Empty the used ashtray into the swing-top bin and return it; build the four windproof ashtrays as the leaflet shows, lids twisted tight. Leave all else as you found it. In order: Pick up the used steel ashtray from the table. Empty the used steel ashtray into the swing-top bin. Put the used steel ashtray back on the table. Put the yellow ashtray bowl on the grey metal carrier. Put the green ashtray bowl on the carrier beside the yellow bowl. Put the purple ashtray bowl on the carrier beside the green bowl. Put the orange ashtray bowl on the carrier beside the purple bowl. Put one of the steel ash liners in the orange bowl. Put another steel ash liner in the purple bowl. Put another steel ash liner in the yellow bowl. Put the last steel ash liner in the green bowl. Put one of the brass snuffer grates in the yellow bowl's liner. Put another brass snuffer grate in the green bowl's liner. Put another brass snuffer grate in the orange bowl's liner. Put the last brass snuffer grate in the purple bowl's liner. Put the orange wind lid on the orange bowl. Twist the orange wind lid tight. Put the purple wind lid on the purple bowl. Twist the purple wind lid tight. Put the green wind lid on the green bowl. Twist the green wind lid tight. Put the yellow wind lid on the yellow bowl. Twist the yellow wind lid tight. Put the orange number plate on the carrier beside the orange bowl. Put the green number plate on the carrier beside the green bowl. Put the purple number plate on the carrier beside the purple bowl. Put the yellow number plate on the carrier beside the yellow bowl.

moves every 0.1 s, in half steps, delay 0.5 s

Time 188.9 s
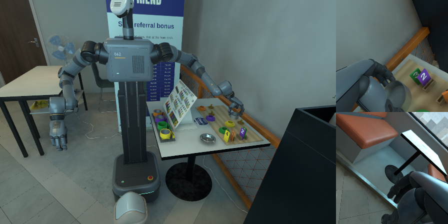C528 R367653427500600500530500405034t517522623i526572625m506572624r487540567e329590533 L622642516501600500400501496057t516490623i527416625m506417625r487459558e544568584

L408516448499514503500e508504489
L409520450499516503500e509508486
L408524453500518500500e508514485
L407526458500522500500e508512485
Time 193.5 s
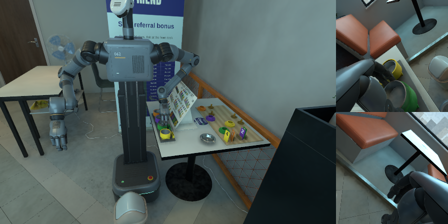C528 R367653427500600500530500405034t517522623i526572625m506572624r487540567e329590533 L494665516498600501470499595057t516490623i527416625m506417625r487458557e545565583

L500498500t500501500i500499500m500499500r500501500
L500494500t500501500i500498500m500499500r500501501
L500480500t500502500i500498500m500498500
L504468498499498498500t501498500i500500499m500501500r500501510
L520472483499492498500t501493500i500503500m500503500r500501508
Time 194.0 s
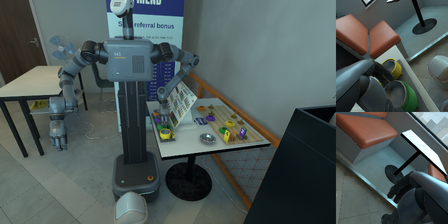C528 R367653427500600500530500405034t517522623i526572625m506572624r487540567e329590533 L494666516498600500470499595057t516490623i527416625m506417625r487458557e545566583

L539480467500484500500t501489500i500505500m500506499r500500504
L559486449500474500500t500499500i500502500m500502500r500500503
L573490440500468500500t500497500i499506500m500506500e513504482
L581488438500466500500t500493500i499511500m500510500e515504477
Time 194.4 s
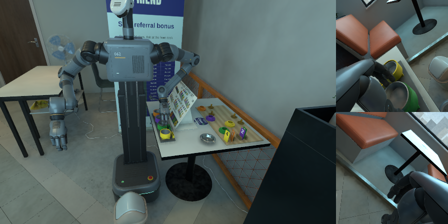C528 R367653427500600500530500405034t517522623i526572625m506572624r487540567e329590533 L494663516498600500470499595061t516492624i527414625m506415625r487458558e546564583

L585486438499464498500t500490500i499512500m500512500e514506479
L584482441499464498500t500490500i499511500m500510500e512506480
L586478445499464498500t500498500i500502500m500501500r500500499e513502482
L589476450501462497500i500502500m500502500r500500499e513502482
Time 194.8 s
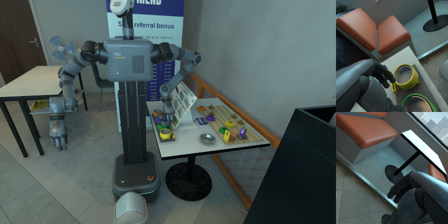C528 R367653427500600500530500405034t517522623i526572625m506572624r487540567e329590533 L502659509498600500459499591049t517484624i527418625m506419624r487459564e548562581

L592472455501462497500t500501500r500501500e513498482
L593470462499464498500t500496499i500504499m500503499r500500499e511492483
L595470467499464498500t500498500i500502500m500502500r500500501e511490486
L599468474499462498500t500498500i500501500m500501500e510488488
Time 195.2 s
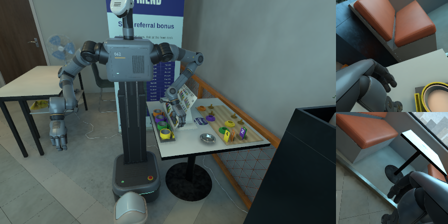C528 R367653427500600500530500405034t517522623i526572625m506572624r487540567e329590533 L520656496498600500436499577030t517477624i526430625m506431625r487460567e552562576

L602468484501462497500t500495499i500502499m500502499r500500499
L602468493502466499500t500499500i500501500m500501500r500499500
L604470501500468500500t500496500i500502500m500502500r500500499e498492505
L603474512499468498500t500501501i500499501m500499501r500500501e497490508
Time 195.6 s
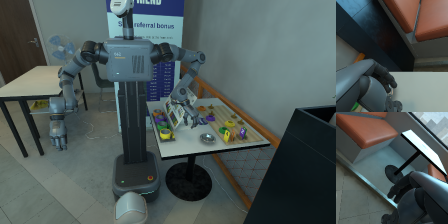C528 R367653427500600500530500405034t517522623i526572625m506572624r487540567e329590533 L542650485499600500416499554026t517475623i525433624m506433624r487460566e554561572

L603478521501470497500e496496509
L601484531501472497500e493498513
L599488539499474498500e493494513
L596492547499478498500
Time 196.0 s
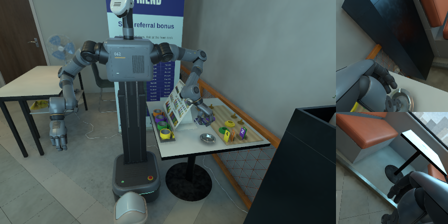C528 R367653427500600500530500405034t517522623i526572625m506572624r487540567e329590533 L564643481499600500405499530021t517472623i525434624m506434624r487459566e556559571

L594498553502480499500
L591504559502482499500e491500514
L587508561499484498500e492502511
L583514565499486498500e492502511
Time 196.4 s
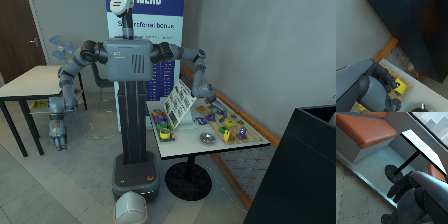C528 R367653427500600500530500405034t517522623i526572625m506572624r487540567e329590533 L586639487500600500400500508022t517472624i525434625m506434625r487460567e555557573

L580518569501488497500e495502507
L578522573502490499500
L576526573500492500500
L574530574499492498500
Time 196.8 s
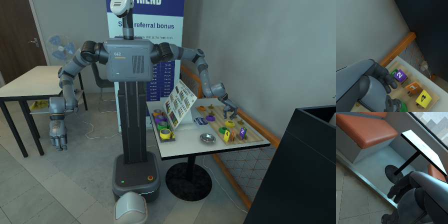C528 R367653427500600500530500405034t517522623i526572625m506572624r487540567e329590533 L607639498500600500400500493022t517473624i525434625m506434625r487460567e553557576

L571532576501494497500e500512496
L568536575500496500500e505514488
L566540576500496500500e505522484
L562544576501496497500e503532483
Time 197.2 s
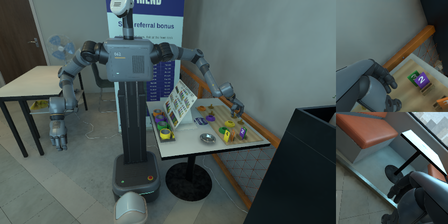C528 R367653427500600500530500405034t517522623i526572625m506572624r487540567e329590533 L624643514500600500401500485022t517473624i525434625m506434625r487460567e551558578

L558544574e505536475
L548542563500498500500
L539536550
L529534539
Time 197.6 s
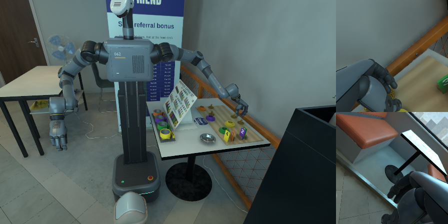C528 R367653427500600500530500405034t517522623i526572625m506572624r487540567e329590533 L638650528500600500402500481022t517473624i525434625m506434625r487460567e552561577

L519528528
L510516515501500497500
hold
L500500500
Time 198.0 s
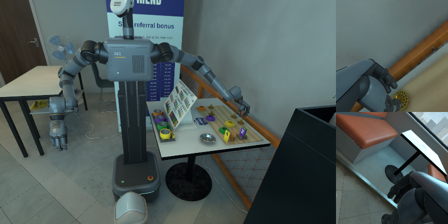C528 R367653427500600500530500405034t517522623i526572625m506572624r487540567e329589533 L652660545500600500402500479022t517473624i525434625m506433625r487460567e553568571

hold
L500502500
L502514499
L501526497
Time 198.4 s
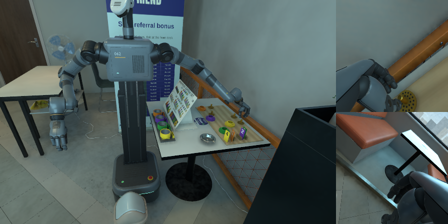C528 R367653427500600500530500405034t517522623i526572625m506572624r487540567e329589533 L655665550501600500402501479022t517473624i525434625m506433625r487460567e554574566

L499528498501500502500
L500526500t500496500i500503500m500503500
L500518500t500494500i499506500m500505500
L500510500t500494500m500505500
Lt500494500i499506500m500505500
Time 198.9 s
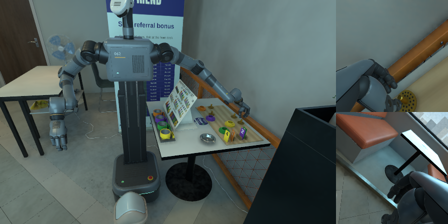C528 R367653427500600500530500405034t517522623i526572625m506572624r487540567e329589533 L655666550501600500402501479022t517473624i525434625m506433625r487460567e553576565

Lt500495500i499506500m500505500
Lt500500499i499506500m500505500
Lt500501499i500501499m500506500
Lm500506500
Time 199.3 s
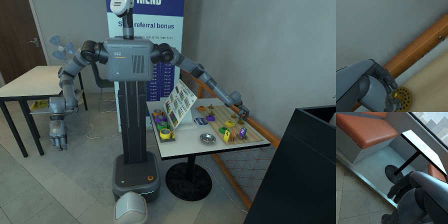C528 R367653427500600500530500405034t517522623i526572625m506572624r487540567e329589533 L655671550500600500402500479017t517470624i525436625m506436625r487460567e553580560

Lt500498500i500502499m500503500
Lt501493499i499506499m500501499r500500499
Lt501489497i499508498m500502497r500500497
L500498500
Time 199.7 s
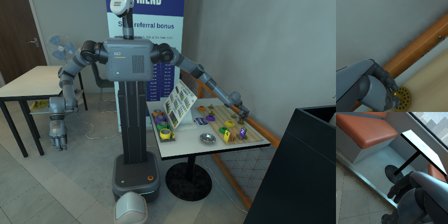C528 R367653427500600500530500405034t517522623i526572625m506572624r487540567e329589533 L655672550500600500402500479008t517466624i525441626m506442625r487460567e553581560

L500488500t501489497i499508498m500503498r500500497
L499474498r500500497
L496458488r500500497
L488444472500502500500m500503499r500500497
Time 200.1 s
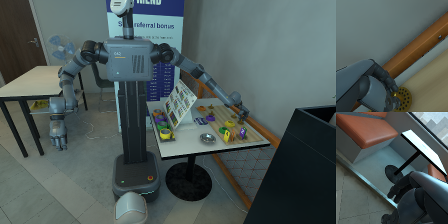C528 R367653427500600500530500405034t517522623i526572625m506572624r487540567e329589533 L655672550500600500402500479008t517468624i524442625m506446625r487460567e553581560

L476436449498506501500
L466434430498508501500i499509497r500500497e503436537
L457440416500510500500t503488497
L451448413500514500500t503487496i499510496m500504498r500499498
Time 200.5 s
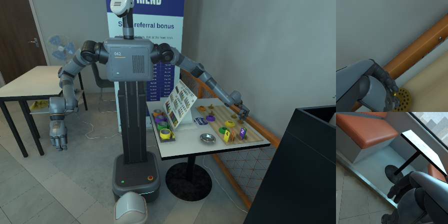C528 R367653427500600500530500405034t517522623i526572625m506572624r487540567e329589533 L655670550500600500402500479005t516466623i524443625m506446623r487460563e553578562

L446456413500516500500t503486495
L444462412501518502500r500499499
L439466412499520503500t503486496r500499499e504472503
L436472414498522501500i499511496m500503499r500499499e502476504
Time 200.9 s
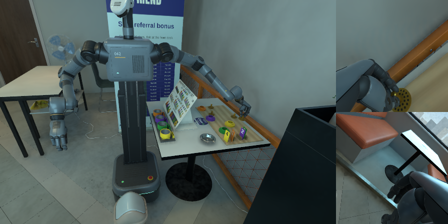C528 R367653427500600500530500405034t517522623i526572625m506572624r487540567e329590533 L652658542500600500402500481005t516466624i524443626m506446624r487460560e554567571

L431478418500522500500e501484502
L428480420500524500500e502490499
L422484423498526501500t503488497i499510497e502490499
L418490427499528503500t502490497i499509497m500502499e504490495
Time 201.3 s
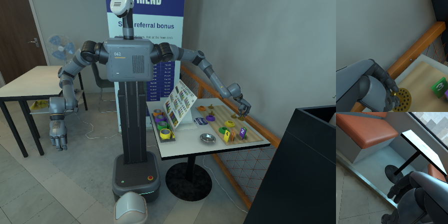C528 R367653427500600500530500405034t517522623i526572625m506572624r487540567e329590533 L639647521501600500400501493004t516466623i524443625m506447624r487459558e553559574

L415494431501530502500e505492493
L411498436500532500500m500501500e503496496
L407500442500532500500e503498496
L404504448500532500500t503488496m500502499r500499500e503500496
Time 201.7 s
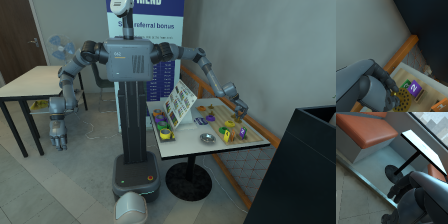C528 R367653427500600500530500405034t517522623i526572625m506572624r487540567e329589533 L624641503501600500401501510005t516466624i524443625m506446624r486458557e554555575

L400508454498534501500t503490497m500502499e504498494
L399510460499534503500e504500494
L396512468501534502500e502508495
L394514473500532500500e501510497
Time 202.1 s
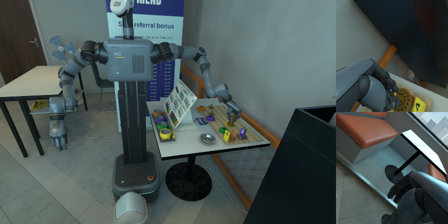C528 R367653427500600500530500405034t517522623i526572625m506572624r487540567e329589533 L606640488500600500405500532005t516466624i524443626m506446624r486458557e555554574

L394516482498532501500e499512498
L393518489499532503500t503488496i499510496e499512498
L393520497501530502500t503487496i499511496m500502499e499516498
L392520504500528500500t503486496e496520502
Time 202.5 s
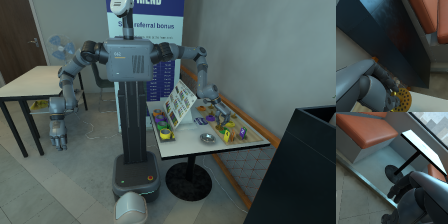C528 R367653427500600500530500405034t517522623i526572625m506572624r487540567e329590533 L587641479501600500414500552005t516466624i524443626m506446624r486457557e555554572

L393520510498526501500e492526506
L394520516499526503500e489528510
L394520525501524502500e486530512
L396518529501520502500e482534514
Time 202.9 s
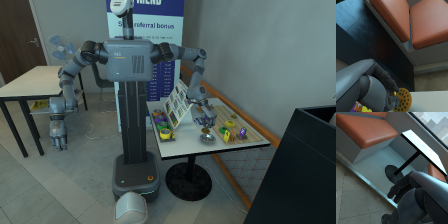C528 R367653427500600500530500405034t517522623i526572625m506572624r487540567e329590533 L561645474500600500432500573005t517466624i524443625m506446624r486457557e555556572

L398520534501518502500e476538519
L401520539500516500500e472538521
L405520542500514500500
L415522541501510502500
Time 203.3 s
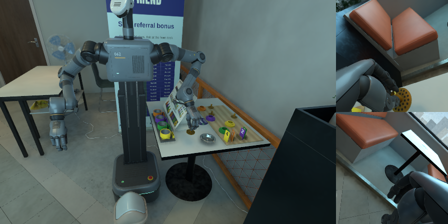C528 R367653427500600500530500405034t517522623i526572625m506572624r487540567e329590533 L537649476500600500448500586005t517466624i524443626m506446624r486457557e554562573

L439524534501506502500i499512496
L461524525
L481516512
hold
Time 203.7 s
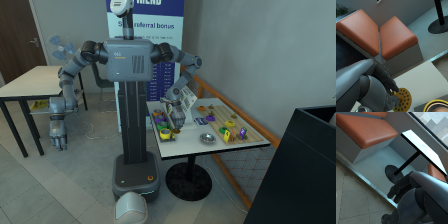C528 R367653427500600500530500405034t517522623i526572625m506572624r487540567e329590533 L515653483501600500461500592005t517466624i524443626m506446624r486457557e549570576

L500500500
hold
L500500500498500501500
L502502504493500504500
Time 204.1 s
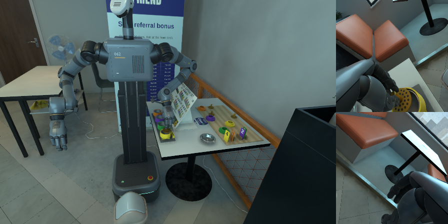C528 R367653427500600500530500405034t517522623i526572625m506572624r487540567e329590533 L501658490501600500465500594005t517466624i524443626m506446624r486457557e542577581

L503506505489500505500
L501510506
L501510502
L500510500
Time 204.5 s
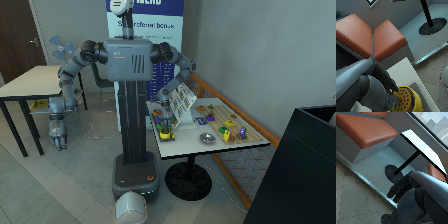C528 R367653427500600500530500405034t517522623i526572625m506572624r487540567e329590533 L500659491500600500465500594005t517466624i524443626m506446624r486457557e541578581

L500510500
L500510500
L500510500
L500510500
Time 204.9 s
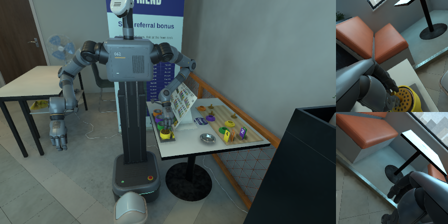C528 R367653427500600500530500405034t517522623i526572625m506572624r487540567e329590533 L500660492497600495465504594005t517466624i524443626m506446624r486457557e540576583

L500510500
L500510500
L500510500
L500510500e500506496
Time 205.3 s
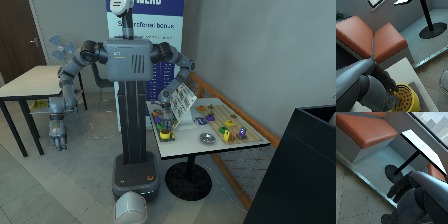C528 R367653427500600500530500405034t517522623i526572625m506572624r487540567e329590533 L500662492497600495465504594005t517466624i524443626m506446624r486457557e540577583

L500510500e502506495
L500510500e499506498
L500510500e497504499
Le497502499
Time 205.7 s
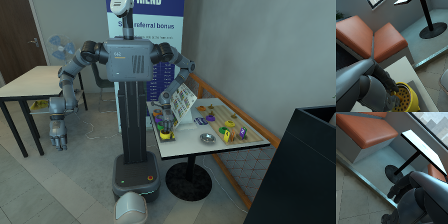C528 R367653427500600500530500405034t517522623i526572625m506572624r487540567e329590533 L500665492497600495465504594005t517466624i524443626m506446624r486457557e539578583

hold
hold
hold
Lt502493498i500506498m500501500
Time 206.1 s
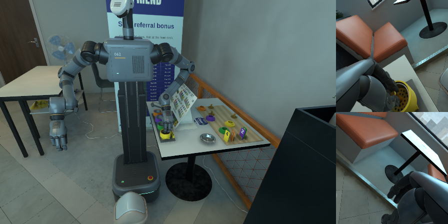C528 R367653427500600500530500405034t517522623i526572625m506572624r487540567e329590533 L500667492497600495465504594005t517466624i524443626m506446624r486457557e539580582

L501500502t500499500i500501500m500501500
Lt500501500i500499500m500499500
L500496500499500498500t500501500i500498500m500498500
L500482500t500502500i500498500m500497500
L504466498500498500500t500499500i500501500m500500499
L522462495500492500500t500504500i500496500m500495500
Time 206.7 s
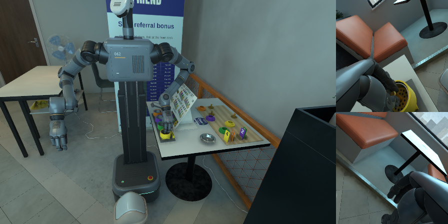C528 R367653427500600500530500405034t517522623i526572625m506572624r487540567e329590533 L500667492497600495465504594005t516466624i524443626m506446624r486457557e538580582

L545464488502484499500t501507499i501490499m500490500r500502504e521474496
L571466481502476499500t501505500i501491499r500501505e523472493
L590466479500470500500i501495499r500501505e520470494
L598468481500464500500r500501505e517470498
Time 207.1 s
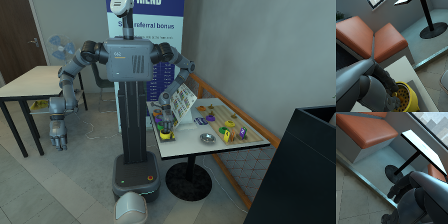C528 R367653427500600500530500405034t517522623i526572625m506572624r487540567e329590533 L500665492498600494465504594010t516469624i525441626m506444624r486457557e538579583

L602468484502462499500r500501505
L605468486502462499500t500499500r500501504
L607470490502462499500e507480501
L607472494501462497500e506484499
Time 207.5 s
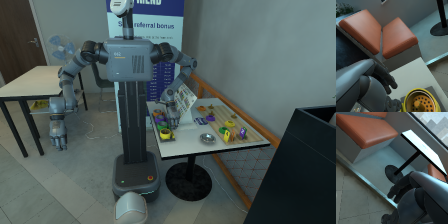C528 R367653427500600500530500405034t517522623i526572625m506572624r487540567e329590533 L512657488499600495452504588023t517474624i525433625m506435624r487458561e542573582

L607474499501462497500e504488500
L611476506501460497500e502490504
L609476511500460500500e499494503
L608476517500462500500e498498501
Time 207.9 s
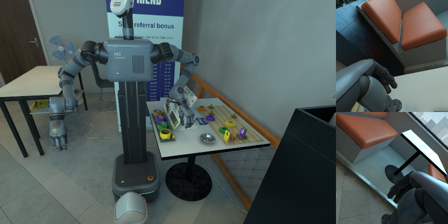C528 R367653427500600500530500405034t517522623i526572625m506572624r487540567e329590533 L534650485499600496430502572023t517473624i525433625m506434624r487459566e546567582

L608480523502462499500e500500500
L608482530501464497500e498500501
L606484536501464497500e498502501
L602490545502466499500e498502501
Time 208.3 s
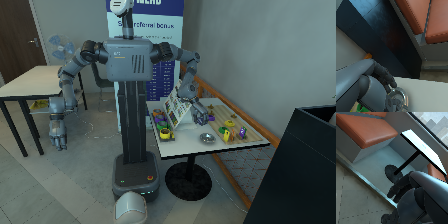C528 R367653427500600500530500405034t517522623i526572625m506572624r487540567e329590533 L558645485501600497413502549023t517473624i525433625m506434624r487459566e547563582

L599492548500468500500
L596496556500468500500e485530506
L593500563502470499500e484536504
L587506568502472499500e490520503
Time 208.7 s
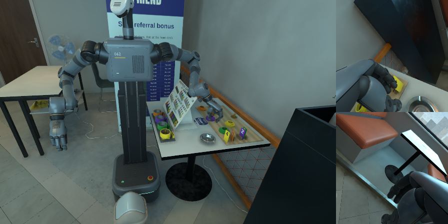C528 R367653427500600500530500405034t517522623i526572625m506572624r487540567e329590533 L578641489501600497404502526023t517473624i525433625m506434624r487459566e546563583

L582510573502474499500e496504502
L578514577500478500500e498502501
L572518580499480498500e496504502
L568520584501480497500e496504502
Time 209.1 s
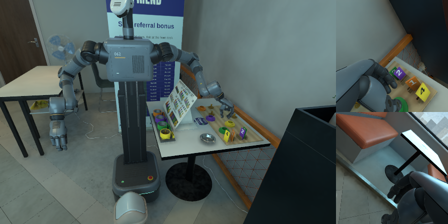C528 R367653427500600500530500405034t517522623i526572625m506572624r487540567e329590533 L602639502501600498400501499023t517473624i525433625m506434624r487459566e545565584

L563524589502482499500
L560528591500484500500
L554530592500486500500
L550534593502488499500
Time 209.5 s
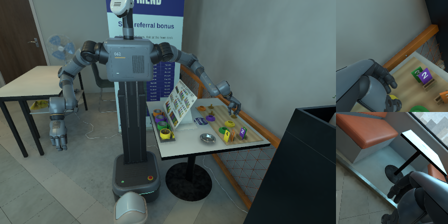C528 R367653427500600500530500405034t517522623i526572625m506572624r487540567e329590533 L620641518501600499402501481023t517473624i525433625m506434624r487459566e543568584

L546538593502490499500e504510491
L541540594500492500500e506508490
L538542593500492500500
L532542585
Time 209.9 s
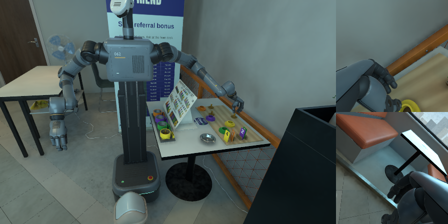C528 R367653427500600500530500405034t517522623i526572625m506572624r487540567e329590533 L632646534501600499405501469023t517473624i525433625m506434624r487459566e543570584

L525540575502496499500
L518536556
L511530539500498500500
L506516520
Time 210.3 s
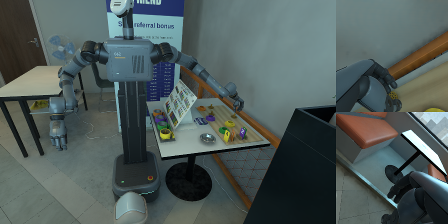C528 R367653427500600500530500405034t517522623i526572625m506572624r487540567e329590533 L644655557501600499408501461023t517473624i525433625m506434624r487459566e543572582

hold
L500500500
hold
L499502498
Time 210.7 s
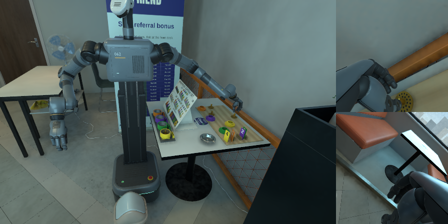C528 R367653427500600500530500405034t517522623i526572625m506572624r487540567e329590533 L649663571501600500409501459023t517473624i525433625m506434624r487459566e545577577

L499512498
L498524501
L498526501
L499524498t500496500i500503500m500502501
L498518501501500502500t500494500i499506500m500504501
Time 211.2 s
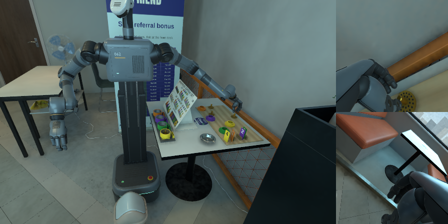C528 R367653427500600500530500405034t517522623i526572625m506572624r487540567e329590533 L649665574501600500409501459023t517473624i525433625m506434624r487459566e545579576

L498510501t500494500m500505500
Lt500494500i499506500m500506500
L500502500t500495500i499506500m500506500
Lt500495500i499506500m500506500
